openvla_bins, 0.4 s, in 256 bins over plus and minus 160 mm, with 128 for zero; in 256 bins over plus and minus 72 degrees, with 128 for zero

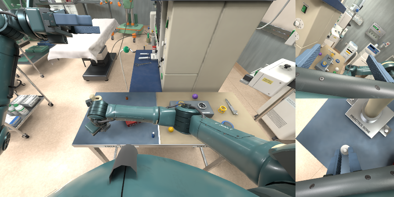R -231 144 560, -30 48 82, 57 -60 56, 18. L -159 -206 323, 98 -10 20, 22 37 -90, 110. Base. Head -9 46. Camera 537, 0 -69 -72

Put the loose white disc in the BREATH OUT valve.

127 129 130 128 128 128 41 128 128 128 128 128 128 255 128 128 128 128 128
